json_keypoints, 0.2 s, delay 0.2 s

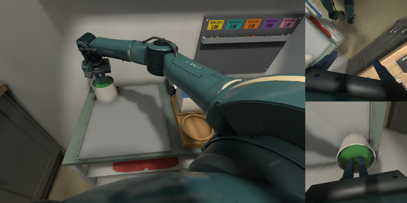R 672 -218 962, 20 -9 -98, 47 88 1, 14. L 332 278 1273, 0 0 -100, 0 100 0, 110. Base. Head -40 45. Camera 92 -53 1371, 54 -46 -71, -65 -76 0
{"right": {"points": [647.9, -206.3, 1079.4, 663.9, -232.5, 962.1, 679.7, -202.7, 962.5]}, "left": {"points": [331.5, 278.4, 1392.6, 331.6, 343.3, 1272.5, 331.7, 213.3, 1272.6]}, "base": [0.0, 0.0, 0.000], "head": [-0.702, 0.787]}

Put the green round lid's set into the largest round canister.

{"right": {"points": [647.2, -205.6, 1078.1, 666.5, -225.9, 961.0, 676.0, -208.0, 961.2]}, "left": {"points": [331.1, 278.6, 1392.6, 331.2, 343.6, 1272.6, 331.3, 213.6, 1272.7]}, "base": [-0.1, -0.1, 0.000]}
